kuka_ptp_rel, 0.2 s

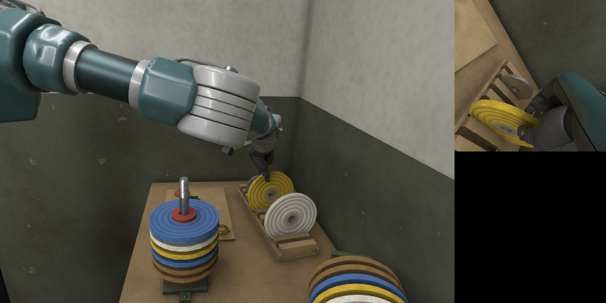R joints 75 40 -97 82 87 -29 -43, 643 -94 150, 37 -10 -92, 26 97 0, 8, tips 15 30 125, 15 63 126, 7 43 74, -10 40 66, -22 39 60. Torso joints 776. Base. Camera 135 -718 527, 48 80 -36, 86 -50 4

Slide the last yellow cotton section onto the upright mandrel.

PTP_REL {A1 -0.51, A2 -0.21, A3 0.12, A4 -0.67, A5 0.42, A6 0.29, A7 -0.85}
GRIP(7.2)
